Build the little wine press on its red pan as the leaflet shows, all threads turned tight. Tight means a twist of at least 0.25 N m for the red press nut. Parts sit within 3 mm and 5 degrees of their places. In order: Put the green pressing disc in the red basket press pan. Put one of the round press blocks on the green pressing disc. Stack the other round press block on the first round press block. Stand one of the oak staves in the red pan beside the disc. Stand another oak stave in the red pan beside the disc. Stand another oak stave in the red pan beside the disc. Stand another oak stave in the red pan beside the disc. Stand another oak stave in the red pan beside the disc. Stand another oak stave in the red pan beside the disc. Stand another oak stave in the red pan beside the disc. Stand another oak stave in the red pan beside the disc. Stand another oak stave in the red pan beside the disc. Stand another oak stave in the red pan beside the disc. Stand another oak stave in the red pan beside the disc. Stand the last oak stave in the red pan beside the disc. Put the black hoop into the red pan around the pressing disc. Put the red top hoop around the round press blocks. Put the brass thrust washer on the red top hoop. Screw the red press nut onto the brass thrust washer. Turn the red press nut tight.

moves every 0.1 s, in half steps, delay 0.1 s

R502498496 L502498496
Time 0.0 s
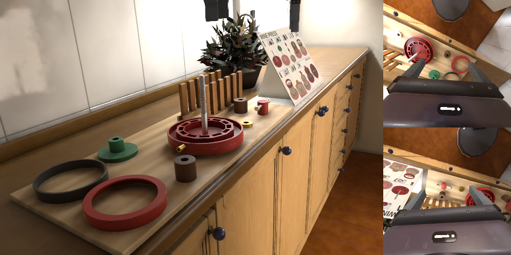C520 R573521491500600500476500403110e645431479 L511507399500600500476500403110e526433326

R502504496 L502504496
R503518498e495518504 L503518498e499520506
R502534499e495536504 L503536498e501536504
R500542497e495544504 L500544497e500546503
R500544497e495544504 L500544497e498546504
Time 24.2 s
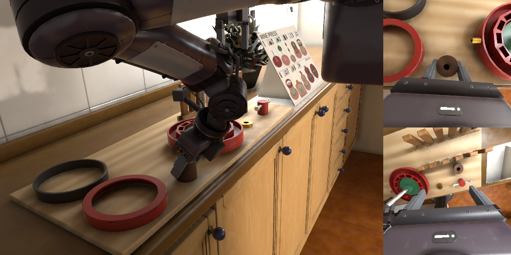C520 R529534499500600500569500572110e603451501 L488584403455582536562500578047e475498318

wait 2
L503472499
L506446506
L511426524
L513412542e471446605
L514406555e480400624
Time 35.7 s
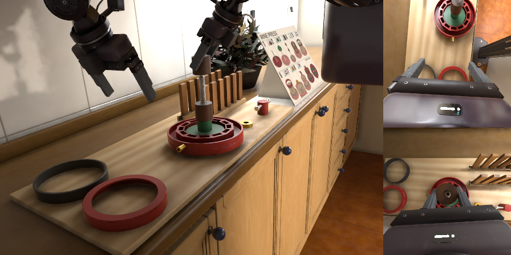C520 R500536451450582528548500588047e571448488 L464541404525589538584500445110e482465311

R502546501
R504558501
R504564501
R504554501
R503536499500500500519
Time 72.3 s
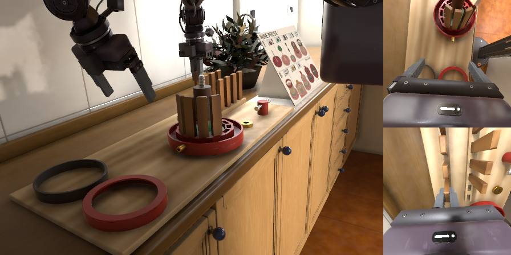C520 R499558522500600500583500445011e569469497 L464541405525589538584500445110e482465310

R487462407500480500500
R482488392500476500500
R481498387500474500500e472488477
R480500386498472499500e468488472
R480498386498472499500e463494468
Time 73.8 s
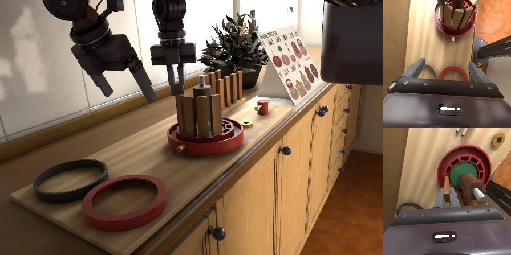C520 R486553451500600501600500494011e552461478 L464541404525589538584500445110e482465311

hold
hold
hold
R503498502
hold
hold
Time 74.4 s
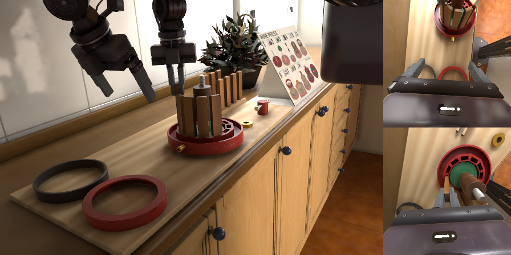C520 R486553451500600501600500494011e552461478 L464541404525589538584500445110e482465311

R503498502
hold
hold
R503504499
R503510499
R502518501
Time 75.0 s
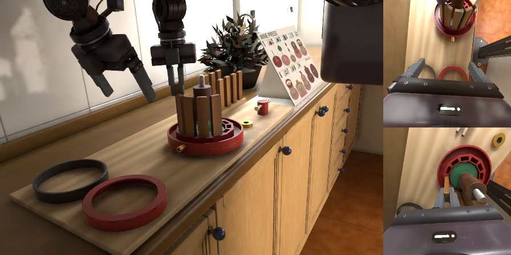C520 R486554451500600501600500494011e552462478 L464541404525589538584500445110e482465311

R503524502
R504522501
R504516501499500502516
R503508499
R504504501
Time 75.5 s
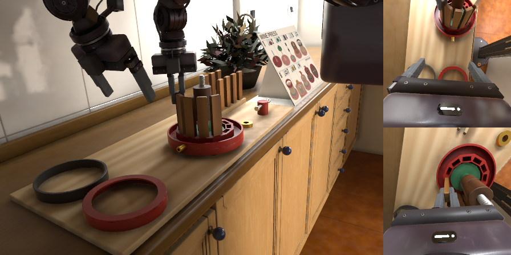C520 R486560451500600500600500494011e551465479 L464541404525589538584500445110e482465311

hold
hold
hold
hold
hold
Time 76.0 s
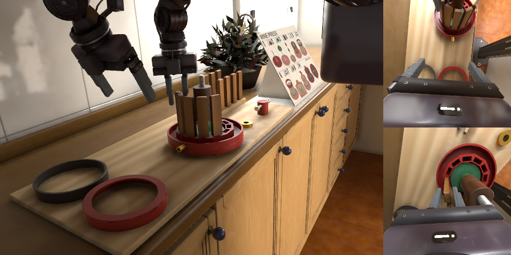C520 R486560451500600500600500494027e551465479 L464541404525589538584500445110e482465311

R503470499
R504444508500502500505
R509442544500510500500
R515456582500520500500
R533480606500526500500e545490541
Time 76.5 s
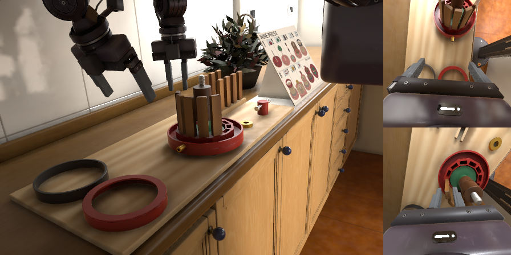C520 R487549460500600500599500486027e556460483 L464541404525589538584500445110e482465310

R554502615500528500500e556498554
R567512612500528500500e564508559
R575514607500528500500e570512558
R579514602500530500500e572512550
R577512601500530500500
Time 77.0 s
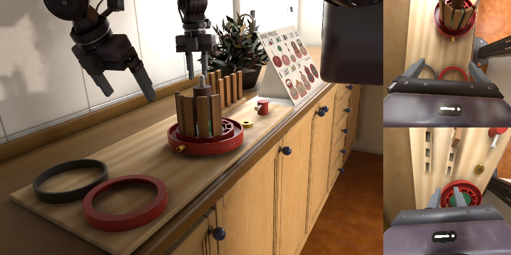C520 R502551488500600500593500463032e571461496 L464541405525589538584500445110e482465310

R569512591500526500500
R559510577500520500500
R545508556501514498500
R529504536501510498500
R513500516500506500500
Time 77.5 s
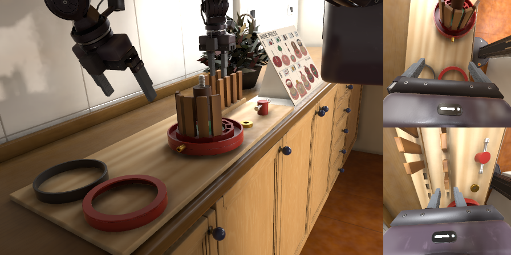C520 R518554510500600500583500444032e590465505 L464541405525589538584500445110e482465310

hold
R501498498
hold
hold
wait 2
R502500497
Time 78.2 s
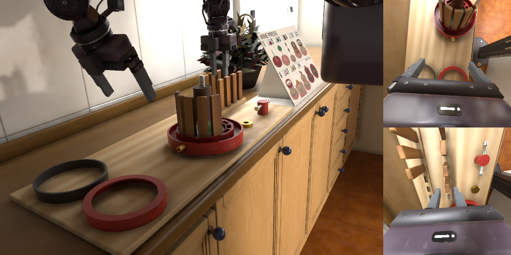C520 R518554510500600500583500444032e590465505 L464541405525589538584500445110e482465310

hold
hold
hold
R501518498
R501536498e484510499
R503544499
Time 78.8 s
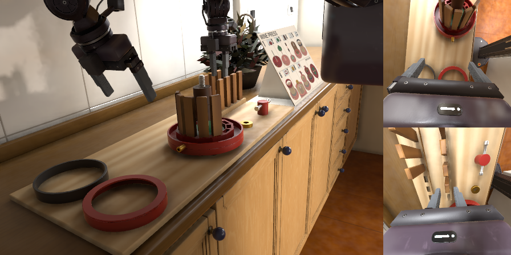C520 R518556510500600500583500444032e590466506 L464541405525589538584500445110e482465310

R501540498502500501474
R502528497
R502514497
hold
R503500499
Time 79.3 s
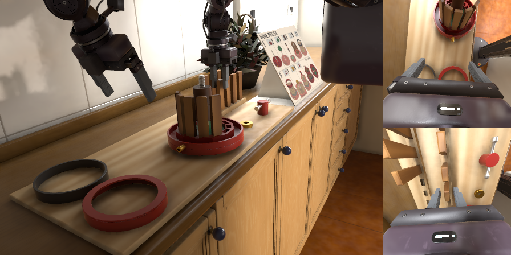C520 R518566510500600500583500444032e588469506 L464541405525589538584500445110e482465310

hold
hold
hold
hold
hold
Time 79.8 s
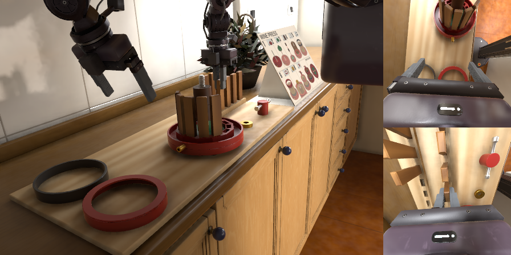C520 R518566510500600500583500444011e588469506 L464541405525589538584500445110e482465310

R503472499
R502446494
R504432469
R504436440
R502460413e491478489
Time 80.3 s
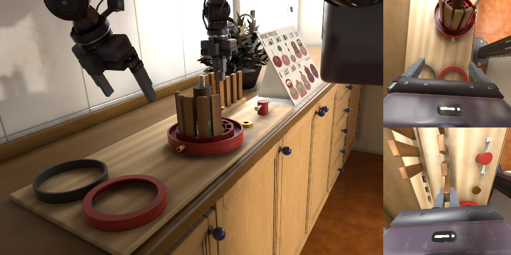C520 R518556507500600500583500444011e590465506 L464541405525589538584500445110e482465310

R503486394e479486488
R504498390498498499500e470490487
R504500390e466478480
R504500390e459478475
R505498388e454486475
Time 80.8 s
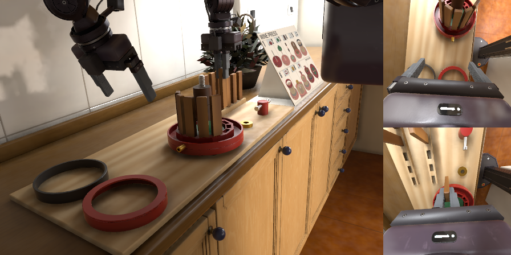C520 R518551480500600500583500444011e586459502 L464541405525589538584500445110e482465311

R505498388
R502500391
R497502402498498499500
R495502417
R491506441
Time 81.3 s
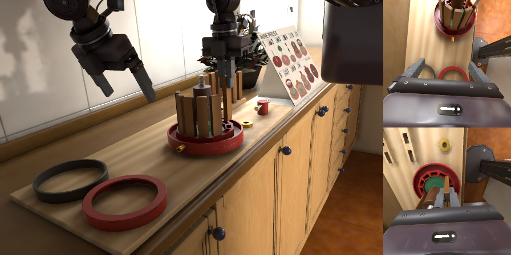C520 R518551450500600500583500445011e572457494 L464541404525589538584500445110e482465311

R492510466
R496508485
hold
hold
hold
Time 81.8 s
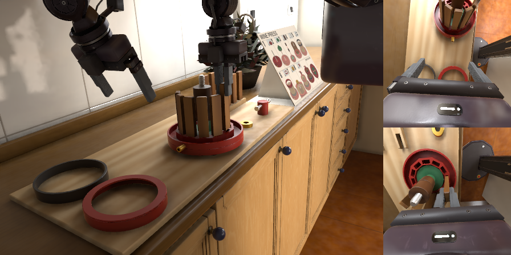C520 R516553441501600500583499445011e565459490 L464541405525589538584500445110e482465311

hold
hold
R502504501
R503510502
R503518502
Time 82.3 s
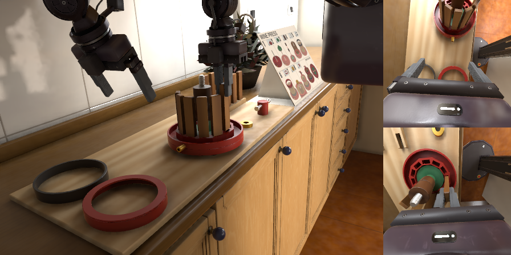C520 R516554441501600500583499445011e565459490 L464541404525589538584500445110e482465311

R503524502e491508496
R502522501
R503514499502500501516
R504510501
R504506501
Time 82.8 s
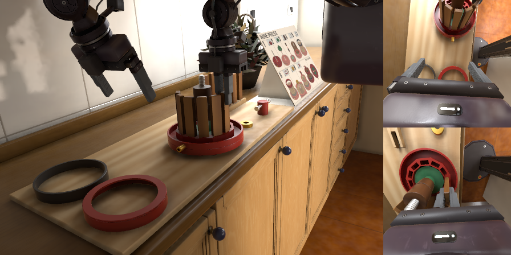C520 R516559441501600500584500445011e563461490 L464541404525589538584500445110e482465311

hold
hold
R502502501
hold
hold
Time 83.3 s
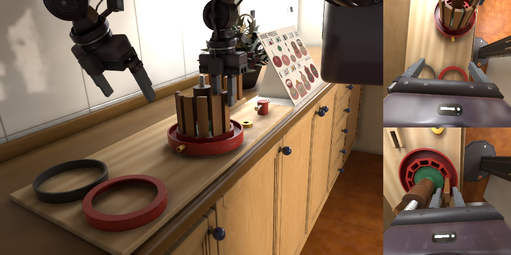C520 R515560441501600500584500445027e563461490 L464541405525589538584500445110e482465311

hold
hold
hold
R503498502
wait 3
R504470501
R504440505
R501420520e534458503
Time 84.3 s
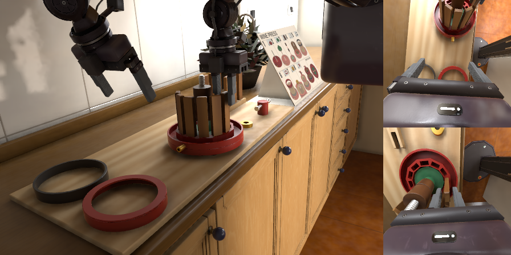C520 R516556442500600500584500445027e565458490 L464541404525589538584500445110e482465311

R500420540500500500505e547442498
R496454579e551462510
R491496612498502499500e544494524
R489516629
R489520632
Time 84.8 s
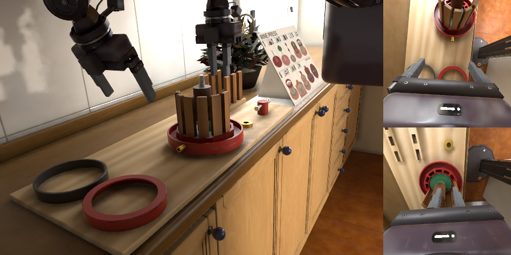C520 R514544461501600499583499444028e578452495 L464541404525589538584500445110e482465311

R490518628502500501500
R491516626
R491516626502502501500e500514507
R490516628e489514502
R487516628e479528506
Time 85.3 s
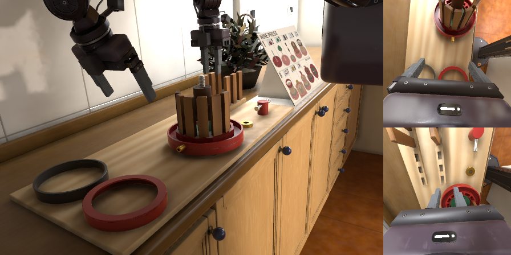C520 R511549494501600499583499444032e582455499 L464541405525589538584500445110e482465310

R487516625e471536505
R490516613
R491512597
R494508570e463536495
R496504545
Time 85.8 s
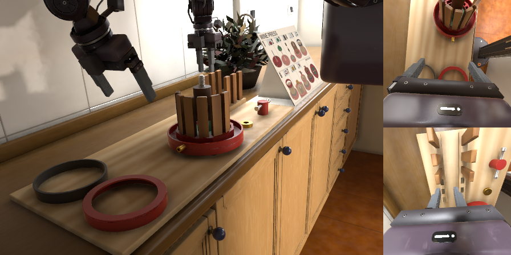C520 R507553526500600499583499444032e575463499 L464541405525589538584500445110e482465310

R500502522502502501500
hold
hold
hold
hold
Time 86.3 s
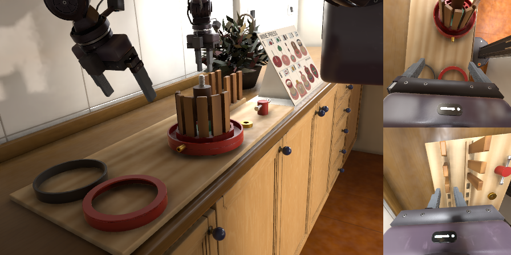C520 R507554533500600500582500443032e573466499 L464541405525589538584500445110e482465310

hold
R502500497
R503502495
hold
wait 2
R501518498
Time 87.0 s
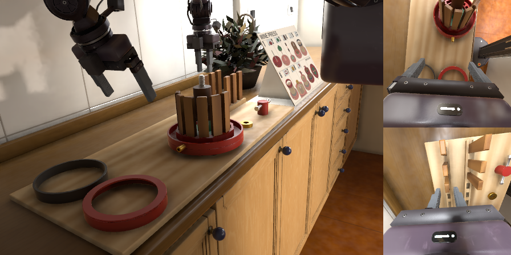C520 R506555533500600500582500443032e573466499 L464541405525589538584500445110e482465310

R501536498
R504544498
R504538498500500500474e489538505
R504528498
R504516501
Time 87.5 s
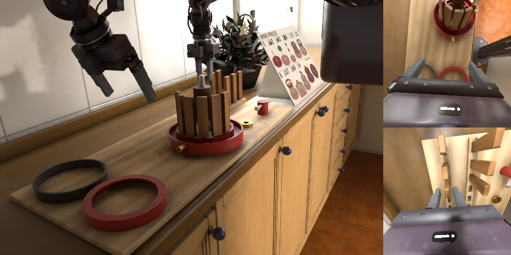C520 R506563532500600500582500443032e572472500 L464541405525589538584500445110e482465310

hold
hold
R502498497
hold
hold
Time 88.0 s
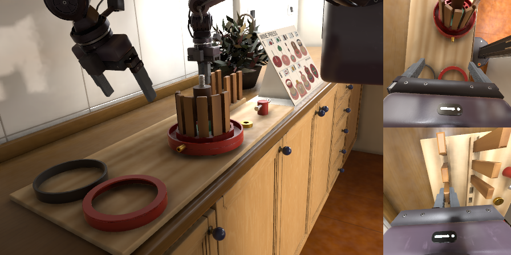C520 R506565533500600500582500443011e572474501 L464541405525589538584500445110e482465310

hold
R504468498
R503440492
R497432462
R490442428
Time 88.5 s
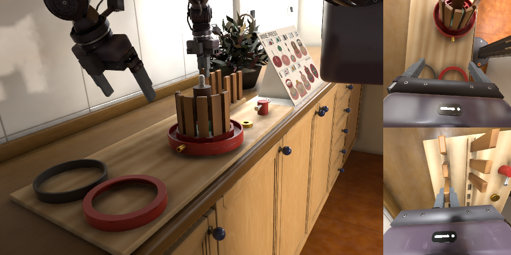C520 R506556529500600500582500443011e574468500 L464541405525589538584500445110e482465310

R485464404500498500500
R480488389e489486488
R478498385
R476500384e471488478
R479500383e466482472
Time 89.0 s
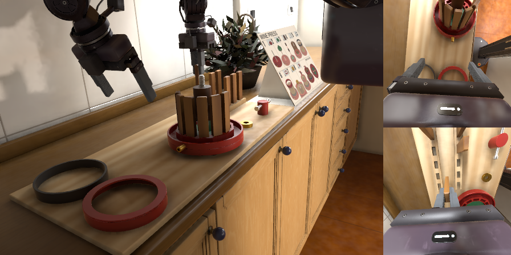C520 R500551503500600500583500444011e574464499 L464541405525589538584500445110e482465310

R481498384500498500500e462488470
R481498384e458500470
R480500386e454500465
R479500397e453488455
R478502411e454490453
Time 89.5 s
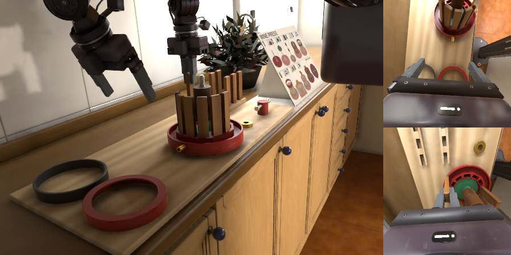C520 R493551471500600501583500444011e564461491 L464541404525589538584500445110e482465310

R480506436
R484510463
R493508486
hold
R503500502500498500500
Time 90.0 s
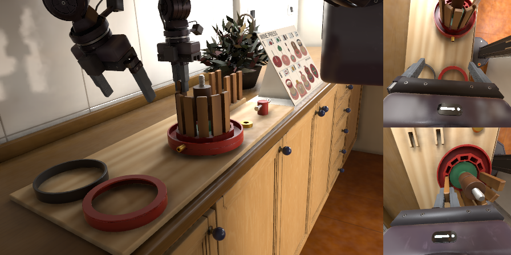C520 R488553459500600501583500444011e556461483 L464541404525589538584500445110e482465311

hold
hold
hold
hold
R505498503
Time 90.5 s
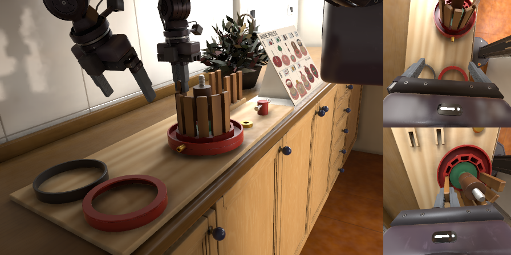C520 R488553459500600501584500445011e556461483 L464541404525589538584500445110e482465310

hold
hold
hold
hold
R502502501
R502510501
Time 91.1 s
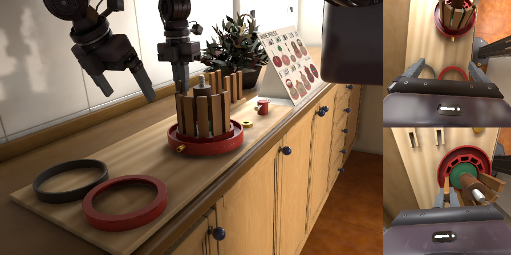C520 R488553459500600501584500445011e556461483 L464541404525589538584500445110e482465310

R503518502
R503524502
R504522501
R503514499500500500516
R504508501
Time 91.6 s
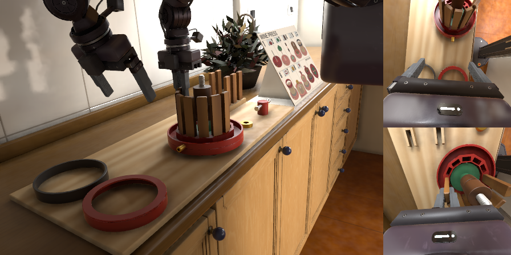C520 R488559460501600501584500445011e555464483 L464541405525589538584500445110e482465310

R504506501
hold
hold
hold
hold
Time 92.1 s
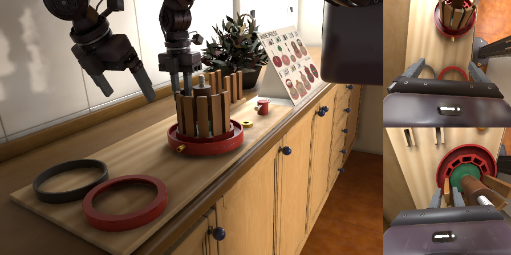C520 R488560460501600501584500445027e554465483 L464541404525589538584500445110e482465310

hold
hold
R503468499
R507438507499500502505
R527430539e537462517
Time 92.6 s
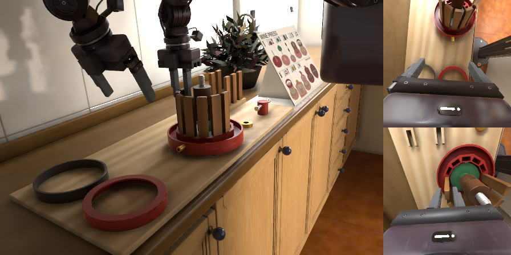C520 R488553460500600500584500445027e556461484 L464541404525589538584500445110e482465310

R550438574e557462533
R564454600500502500500e569474544
R570472611e573486546
R571496614
R570516611
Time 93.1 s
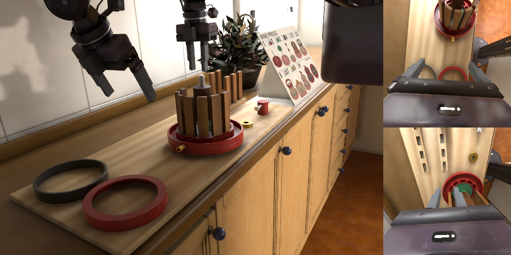C520 R502543483499600500583500444032e573455493 L464541405525589538584500445110e482465311

R570530608
R568534607e554520531
R564534600500502500500e545516523
R555528587
R542522564
